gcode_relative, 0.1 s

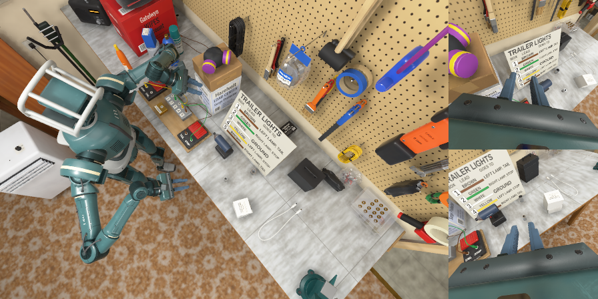R 480 -183 275, 74 35 -57, 41 -91 -2, 22. L 479 228 423, 77 15 -61, 12 -99 -9, 30. Base. Camera 682 -325 1274, -5 32 -95, 99 16 0

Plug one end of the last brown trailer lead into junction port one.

T2 G91 G1 X-3.2 Y21.9 Z15.6 A0.5 B0.6 C3.6 S29.7
